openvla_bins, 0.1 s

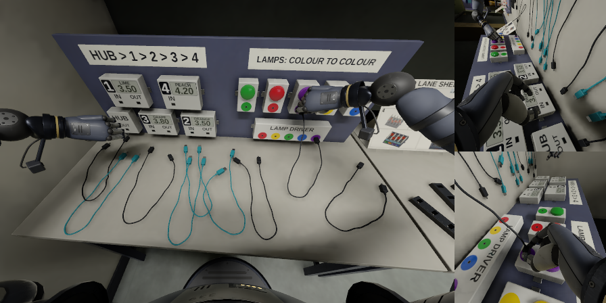R 274 -149 545, 3 -9 100, -100 -4 3, 1, tips 20 38 123, 17 63 125, 7 45 63, -10 43 56, -22 42 51. L -382 -60 534, 5 -11 99, -100 -5 5, 17, tips 15 -24 124, 15 -70 125, 6 -43 74, -10 -40 66, -21 -40 59. Base. Head 0 48. Camera 1326, 0 -67 -74

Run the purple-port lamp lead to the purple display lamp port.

126 131 124 128 128 128 0 128 128 128 128 128 128 128 128 128 128 128 128 128 128 128 128 128 128 128 128 128 45 128 128 128 128 128 128 128 128 128 128 128 128 128 128 128 128 128 128 128 128
